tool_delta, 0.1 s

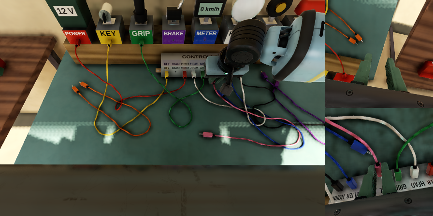R 183 417 354, 0 95 31, -100 1 -1, 11. L -401 260 250, 1 95 31, -100 1 2, 27. Base. Head 0 60. Camera 460, 0 87 50, 100 0 0

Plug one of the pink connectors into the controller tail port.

R496500501500500500489 L500500500 B500500500
